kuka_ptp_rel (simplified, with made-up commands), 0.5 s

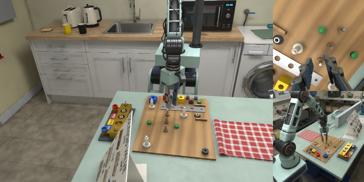R joints -4 30 3 109 -2 40 -43, 493 51 104, 1 0 -100, 79 -62 1, 29. Torso joints 417. Base. Camera 1386 148 709, -82 -25 -51, -26 96 -5

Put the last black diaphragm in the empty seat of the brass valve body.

PTP_REL {A1 -16.27, A2 -0.16, A3 -3.14, A4 2.23, A5 2.52, A6 -2.06, A7 30.85}
